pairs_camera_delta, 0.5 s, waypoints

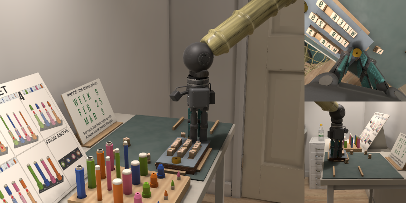R 136 96 1138, 2 96 27, -6 -27 96, 23. Camera 1236, -3 -96 -27

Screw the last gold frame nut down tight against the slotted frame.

position x=-2 y=+3 z=-9 rotation rx=+1.2 ry=+35.8 rz=+9.8 grip=-2
